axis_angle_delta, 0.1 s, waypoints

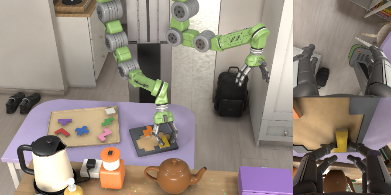R 610 91 36, 44 11 -89, -27 96 -1, 31, tips 18 -24 147, 18 24 147, -18 20 146, -18 -21 146. L 348 527 203, 8 -1 -100, 25 -97 2, 126, tips 18 74 147, 18 -74 147, -18 -74 147, -18 74 147. Base. Camera 1948 56 1219, -82 -3 -57, -2 100 -3

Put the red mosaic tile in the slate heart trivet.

right position: 0.0 0.0 0.4; rotation: -0.56 0.56 -0.62 0.8; gripper: 3.2; thumb: 0.0 -0.1 0.0; index: 0.0 0.0 0.0; middle: 0.0 0.3 0.1; ring: 0.0 -0.3 0.1
left position: 0.0 0.0 0.0; rotation: 0.68 -0.73 0.00 0.1
base: 0.0 -0.1 0.0
